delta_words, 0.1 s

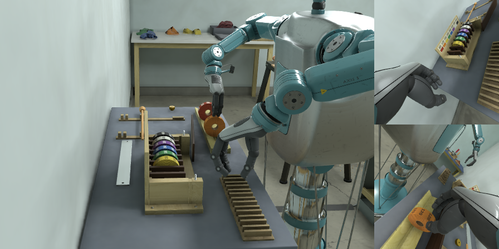R 121 489 1533, -7 100 0, 10 0 -100, 36, tips 15 22 125, 24 72 126, 6 73 126. L 116 397 824, 0 100 0, 91 0 -41, 24, tips 15 -27 124, 24 -66 125, 6 -67 126. Base. Camera 601, 1 34 94, 100 -3 0

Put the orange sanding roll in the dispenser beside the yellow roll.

R right 1 down 15 open 1t500500500i500500500m500500500 L right 0 close 1t500500500i500500500m500500500 B500500500
